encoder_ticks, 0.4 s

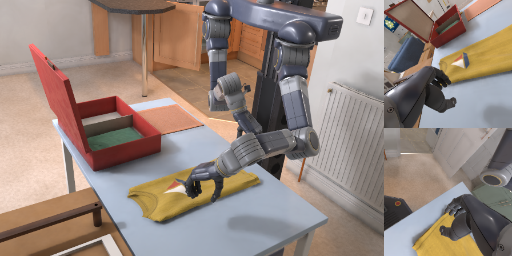R joints -69 28 10 94 20 -101 -44, 209 194 105, 4 -10 -99, -36 93 -10, 36, tips 15 21 124, 21 73 125, 4 72 125, -13 73 122, -28 75 109. L joints 56 51 -46 67 72 -97 -75, 503 350 105, 0 0 -100, -36 93 0, 36, tips 15 -21 124, 21 -72 125, 4 -73 125, -12 -73 122, -27 -75 109. Torso joints 583. Base. Camera 1033 1001 776, -51 -72 -48, -83 55 6
1263,2368,2160,3117,2272,900,1543,36,15,21,124,21,73,125,4,72,125,-13,73,122,-28,75,109,2689,2628,1526,2808,2868,947,1192,36,15,-21,124,21,-72,125,4,-73,125,-12,-73,122,-27,-75,109,583,0,0,2048

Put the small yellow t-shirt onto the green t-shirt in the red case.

1304,2325,2193,3177,2234,930,1609,44,15,17,124,21,77,125,4,76,125,-13,77,122,-28,79,109,2745,2542,1514,2954,2821,952,1293,44,15,-17,124,21,-76,125,4,-77,125,-12,-77,122,-27,-79,109,583,0,0,2048
